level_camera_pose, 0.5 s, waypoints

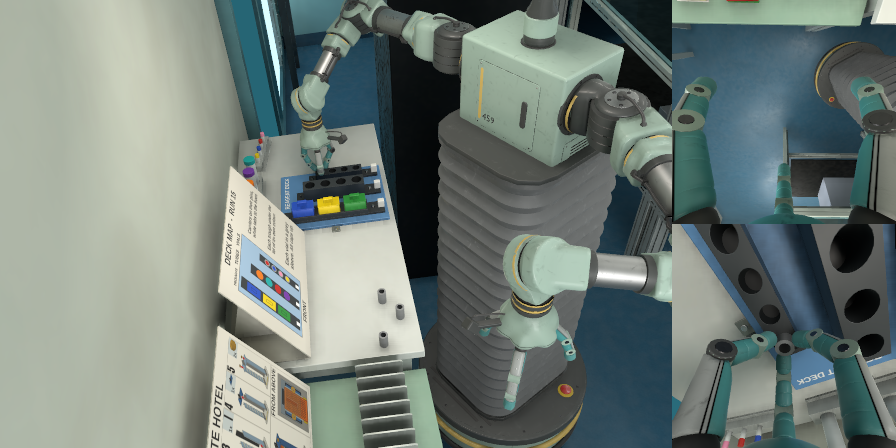R -165 1078 1435, 2 100 -1, -79 1 -61, 19, tips 0 -18 147, 16 9 146, -15 8 147. L 217 865 571, 0 100 0, -58 0 82, 142, tips 0 82 147, 71 -41 147, -71 -41 147. Base. Camera 1136, -7 67 74, 99 11 0
R459770609502600499421501439019t500500500i500500500m500500500 L554716393500600500442500582142t500500500i500500500m500500500 B500500500

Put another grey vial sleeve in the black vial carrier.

R459757608502600499421501439029t500496500i503502500m495503500
